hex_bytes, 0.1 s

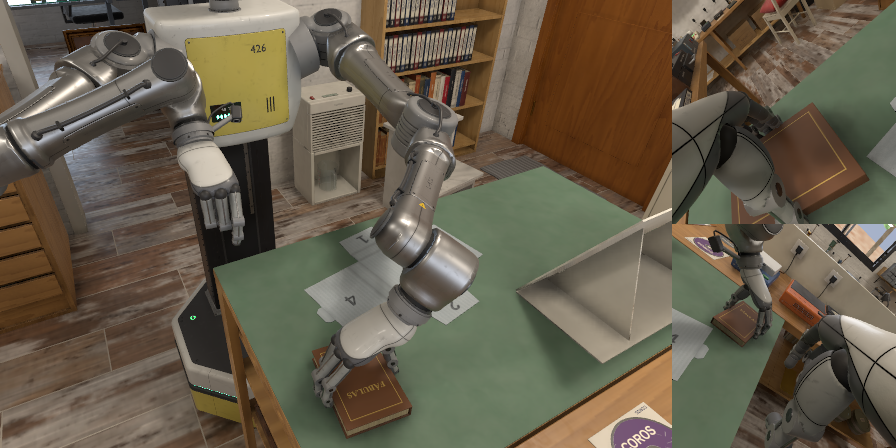R -169 461 618, 6 99 -12, 47 -14 -87, 38, tips 13 13 128, 17 88 129, 7 47 80, -11 43 71. L 43 613 449, 0 100 0, 93 0 37, 101, tips 9 8 133, 25 -109 135, 7 -108 135, -11 -109 131. Base. Camera 630, 1 58 81, 100 -2 0

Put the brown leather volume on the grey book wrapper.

800800800800800800A2C8008008008008008008008008008008008008068017FB8008008002C3800800800800800800800800800800800800800800800
